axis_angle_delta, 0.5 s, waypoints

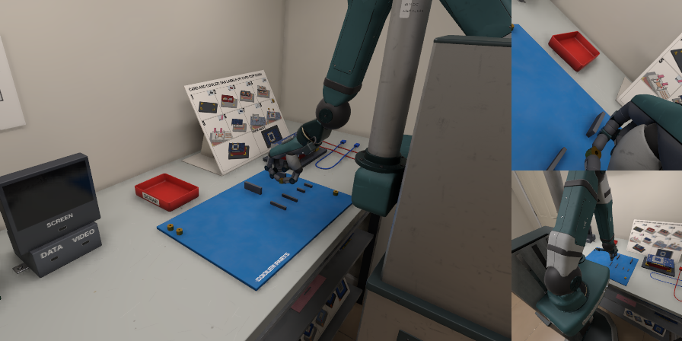R 46 440 71, 0 0 -100, 0 100 0, 2, tips 18 34 106, 19 57 108, 6 44 64. Base. Camera -624 25 478, 72 54 -43, 60 -80 2

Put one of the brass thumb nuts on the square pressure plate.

position: 6.0 5.3 3.3; rotation: 0.02 0.00 -1.00 7.0; gripper: 0.0; thumb: 0.0 0.3 -0.2; index: 0.1 -0.5 -0.2; middle: 0.0 0.1 -0.1
base: 0.0 0.0 0.0
